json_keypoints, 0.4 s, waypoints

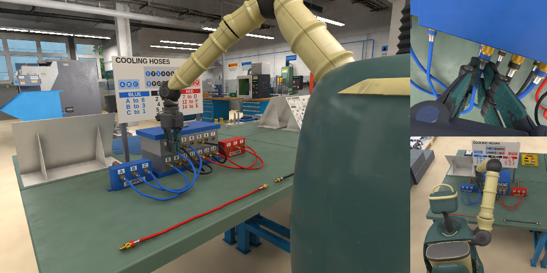R 773 -259 135, 0 0 -100, -25 -97 0, 9. Base. Camera 73 458 391, 59 -78 -21, -80 -59 -3
{"arm": {"points": [773.6, -258.8, 255.3, 776.9, -244.4, 135.3, 769.7, -272.7, 135.2]}, "base": [0.0, 0.0, 0.000]}

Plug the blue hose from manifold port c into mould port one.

{"arm": {"points": [772.9, -258.4, 255.7, 777.9, -237.7, 135.8, 767.5, -278.7, 135.7]}, "base": [0.2, 0.0, 0.000]}
